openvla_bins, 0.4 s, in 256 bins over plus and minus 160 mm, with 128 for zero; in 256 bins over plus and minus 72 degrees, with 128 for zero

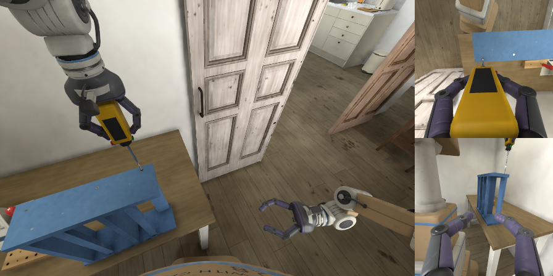R 184 253 530, -100 3 -4, -4 -77 64, 39, tips 0 -27 146, 0 28 146. L -205 -14 393, -1 67 74, -93 27 -26, 35, tips 0 25 145, 0 -26 146. Base. Camera 814, 0 -66 -75

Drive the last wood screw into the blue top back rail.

128 128 128 128 128 128 78 128 128 128 128 128 128 128 135 136 128 128 128 40 128 128 128 128 128 128 128 128 128
